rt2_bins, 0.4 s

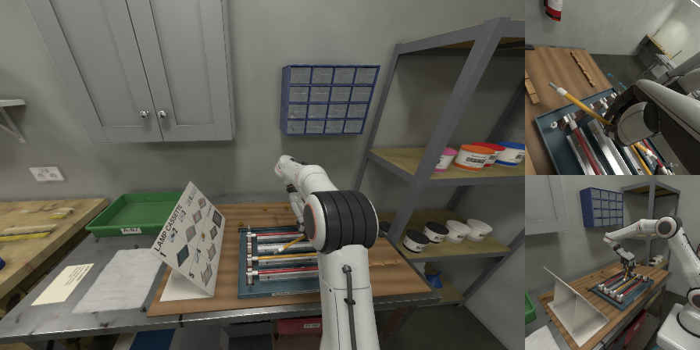R 556 -87 123, 1 -1 -100, -88 -48 0, 6, tips 21 52 176, 33 80 178, 9 79 178, -14 60 79, -31 59 72. Base. Head -5 28. Camera 33 149 680, 88 -7 -46, -8 -100 0

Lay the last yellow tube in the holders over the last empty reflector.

0 127 166 120 128 127 72 255 128 128 128 128 128 128 128 128 128 128 128 128 128 128 128 128 128 128 128 128
